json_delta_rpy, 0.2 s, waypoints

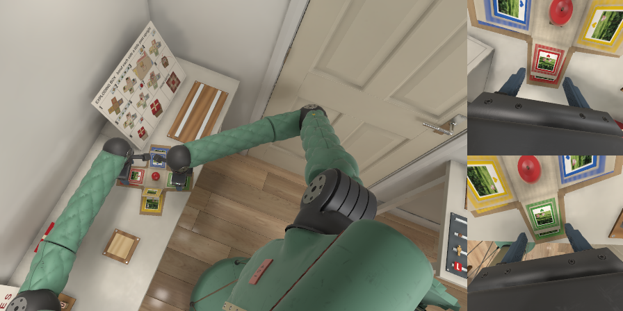R 518 -274 846, 0 0 -100, 40 -92 0, 76. L 702 -192 846, 0 0 -100, -41 91 0, 76. Base. Camera 270 60 2076, 9 -39 -92, -87 -48 12

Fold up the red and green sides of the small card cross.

{"right": {"position": {"x": 0.9, "y": -0.8, "z": -15.4}, "rotation": {"roll": 0.1, "pitch": 0.1, "yaw": 0.5}}, "left": {"position": {"x": 0.0, "y": -0.5, "z": -15.6}, "rotation": {"roll": 0.0, "pitch": 0.1, "yaw": 0.5}}}
